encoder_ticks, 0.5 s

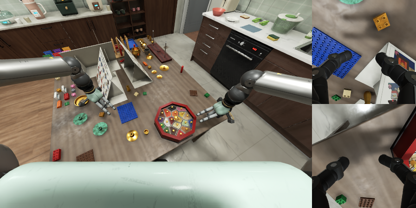R joints 97 69 -115 114 -71 -4 35, 431 -371 123, 0 2 -100, -14 99 2, 46, tips 0 -33 145, 23 102 129, 0 31 146, -23 103 129. L joints 105 54 -127 96 -64 7 8, 519 367 129, -1 -3 -100, 55 83 -3, 36, tips 0 27 145, 23 -103 129, 0 -26 147, -23 -102 129. Torso joints 786. Base. Head 0 56. Camera 126 0 721, 56 0 -83, 0 -100 0
3150,2828,735,3341,1245,2000,2451,46,0,-33,145,23,102,129,0,31,146,-23,103,129,3239,2659,602,3143,1325,2132,2135,36,0,27,145,23,-103,129,0,-26,147,-23,-102,129,786,0,0,2048,2047,2682

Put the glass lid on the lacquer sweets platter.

done
